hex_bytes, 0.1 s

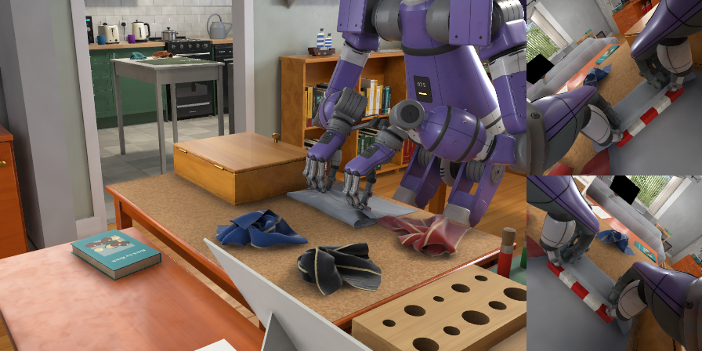R 155 423 1257, 0 100 -1, -74 -1 -67, 10, tips 15 34 125, 21 60 125, 4 58 125, -13 60 121. L 221 423 1149, 0 100 0, 93 0 38, 9, tips 15 -34 124, 21 -57 126, 4 -58 125, -13 -58 122. Base. Camera 1239, 0 30 95, 100 1 0

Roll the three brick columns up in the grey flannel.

800800800800800800FC88028198007FF7EE8018007F28018007F4800800815805800800800FFF800800800800817800800810800800812801800800800
